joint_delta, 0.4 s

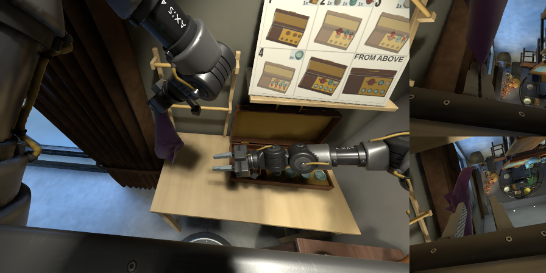R joints 72 40 -115 114 5 8 -122, 416 -16 234, 1 95 -31, -100 1 0, 40. L joints 134 -13 -138 112 -75 20 76, 506 205 425, 29 69 -67, -92 39 0, 2. Torso joints 889. Base. Head 5 52. Camera 125 6 758, 62 5 -78, 8 -100 0

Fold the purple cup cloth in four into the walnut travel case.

L500500500500500500500502 B500500500 E500500
